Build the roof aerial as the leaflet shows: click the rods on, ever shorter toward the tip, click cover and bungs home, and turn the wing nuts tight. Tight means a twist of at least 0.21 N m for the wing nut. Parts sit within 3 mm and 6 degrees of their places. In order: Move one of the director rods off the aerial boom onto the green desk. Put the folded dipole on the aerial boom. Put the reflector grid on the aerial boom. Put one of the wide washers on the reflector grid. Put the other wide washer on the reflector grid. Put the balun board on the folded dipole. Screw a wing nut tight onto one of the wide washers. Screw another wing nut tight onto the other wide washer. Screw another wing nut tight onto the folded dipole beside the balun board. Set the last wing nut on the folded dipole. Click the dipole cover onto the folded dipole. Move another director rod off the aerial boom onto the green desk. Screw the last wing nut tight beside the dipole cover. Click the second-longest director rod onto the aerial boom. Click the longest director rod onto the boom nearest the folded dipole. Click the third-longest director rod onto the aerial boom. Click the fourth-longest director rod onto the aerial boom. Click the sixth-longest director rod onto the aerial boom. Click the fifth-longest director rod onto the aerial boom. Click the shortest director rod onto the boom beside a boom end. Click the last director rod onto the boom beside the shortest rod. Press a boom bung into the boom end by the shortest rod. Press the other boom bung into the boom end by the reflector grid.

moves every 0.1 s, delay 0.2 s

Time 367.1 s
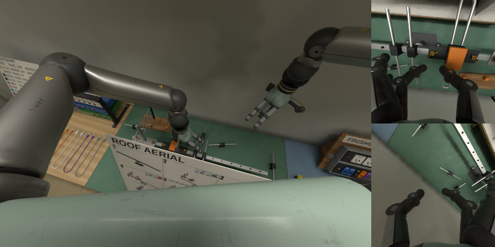C559 R588631341499600499422499437036t500472645i523602629m500526646r477602629e628532286 L495664320508600498404508527025t500522645i523409637m500479647r477405636e425557317

R470552494499472501500e480526528 L455476519500500501500i500495496r500497497e468478489
R470551494500472501500e478530526 L455476518500500501500e469479487
R469551494500471501500 L453475516500500501500e467482484
R471549494499473501500e473532525 L453476513500500501500e469483483
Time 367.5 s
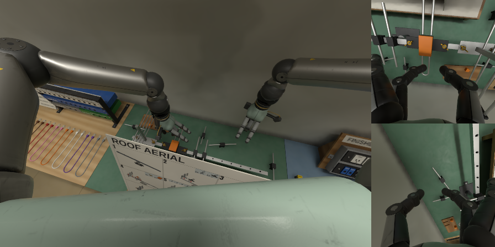C559 R576654338499600496454496411036t500472645i523602629m500526646r477602629e622544297 L476654329506600498404507528026t500523644i523399631m500479647r477399630e408547313

R473547494499477501500e472535521 L453475512500500502500
R476544495500482500500 L453475510
R481539496501489500500 L452475507
R486534496500494500500 L451475504500500501500
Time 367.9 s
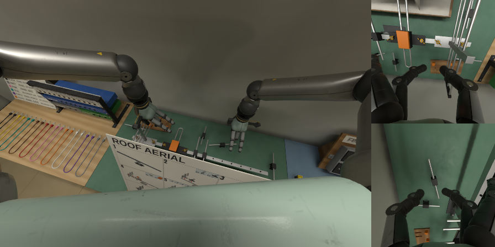C559 R564676336500600493492493401036t500472645i523602629m500526646r477602629e612558307 L457643336505600499404505528026t500523644i523398629m500479647r477398629e395539305

R492525496 L451475502501500502500
R497516497 L452476500
R500508498 L452475498
R501502499 L452475496500499502500e480491474
